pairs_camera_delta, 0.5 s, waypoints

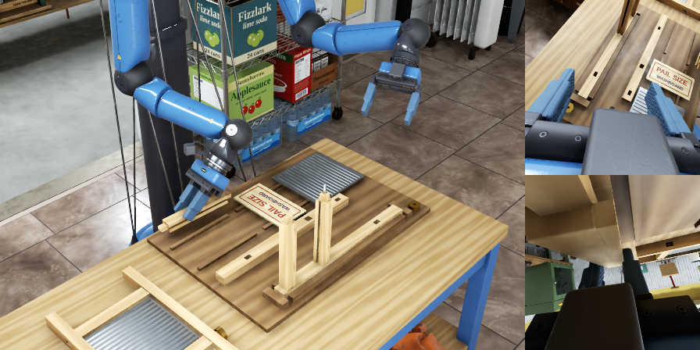R -185 88 1640, -56 83 -2, 62 40 -67, 28. L 293 -144 1619, -35 90 -25, -90 -25 37, 94. Base. Camera 1055, -1 -83 -56

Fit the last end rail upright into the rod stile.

R: position x=+117 y=-29 z=-12 rotation rx=-1.4 ry=+32.1 rz=-8.9 grip=-9 | L: position x=+0 y=+0 z=+0 | base forward=+0 left=+0 turn_left=+0.0
